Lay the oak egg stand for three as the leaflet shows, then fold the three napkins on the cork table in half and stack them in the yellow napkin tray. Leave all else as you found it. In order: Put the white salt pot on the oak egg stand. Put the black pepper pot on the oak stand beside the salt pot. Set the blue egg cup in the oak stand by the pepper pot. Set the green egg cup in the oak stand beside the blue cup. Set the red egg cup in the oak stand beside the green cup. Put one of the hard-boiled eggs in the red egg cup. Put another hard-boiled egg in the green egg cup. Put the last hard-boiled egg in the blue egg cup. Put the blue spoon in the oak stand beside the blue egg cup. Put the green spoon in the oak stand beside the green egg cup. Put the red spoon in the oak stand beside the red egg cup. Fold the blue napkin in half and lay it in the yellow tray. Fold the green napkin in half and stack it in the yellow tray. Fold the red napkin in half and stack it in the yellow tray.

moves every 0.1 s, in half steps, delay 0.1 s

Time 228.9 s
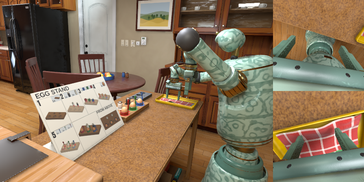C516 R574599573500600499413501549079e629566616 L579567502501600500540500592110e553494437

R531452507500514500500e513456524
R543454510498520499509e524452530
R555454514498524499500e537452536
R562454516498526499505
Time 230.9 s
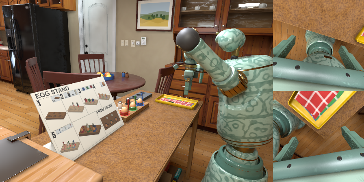C516 R614568584501600498455502589110e664533633 L579567502501600500540500592110e553494437

R501498498
hold
hold
hold
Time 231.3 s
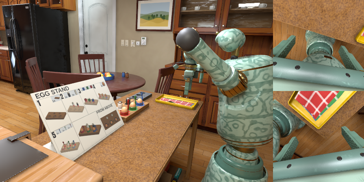C516 R614567584501600498455502589110e664533633 L579567502501600500540500592110e553494437

hold
hold
hold
hold
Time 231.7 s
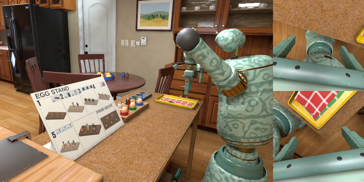C516 R614567584501600498455502589110e664533633 L579567502501600500540500592110e553494437

done
